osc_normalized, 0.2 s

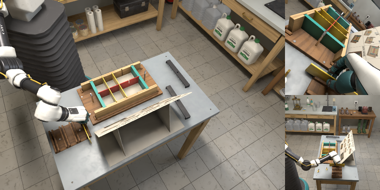R 494 -479 52, 0 0 -100, 70 71 0, 2, tips 15 38 125, 24 54 126, 6 55 126, -10 40 66, -21 39 59. Base. Camera 878 -853 970, -12 55 -83, 96 27 4

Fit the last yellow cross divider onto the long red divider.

[-0.003, 0.002, 0.076, 0.000, 0.000, 0.000, 1.00, 0.000, -0.011, -0.002, -0.004, 0.007, -0.001, 0.000, -0.008, 0.000, 0.000, 0.000, 0.000, 0.000, 0.000, 0.000, 0.000, 0.000, 0.000]
